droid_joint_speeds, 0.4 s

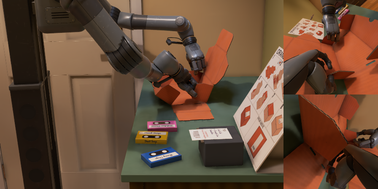R joints 34 25 -78 86 -6 -41 2, 537 48 33, 65 -24 -72, 17 97 -17, 0, tips 18 36 107, 24 52 109, 6 45 63, -14 43 56. L joints 21 46 -27 88 78 -62 -68, 572 251 75, 18 4 -98, -17 98 1, 8, tips 18 -29 107, 25 -64 109, 6 -44 75, -13 -40 67. Torso joints 769. Base. Camera 243 -1475 544, 4 95 -31, 100 -6 -4

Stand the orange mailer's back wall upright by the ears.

[0.00, 0.00, 0.00, 0.00, 0.00, 0.00, 0.00, 1.00, 0.000, 0.000, 0.000, 0.000, 0.000, 0.000, 0.000, 0.000, 0.000, 0.000, 0.000, 0.000, 0.05, -0.02, 0.00, -0.06, 0.05, -0.06, -0.01, 0.91, 0.000, 0.000, 0.000, 0.000, 0.000, 0.000, 0.000, 0.000, 0.000, 0.000, 0.000, 0.000, 0.000, 0.000, 0.000, 0.000]
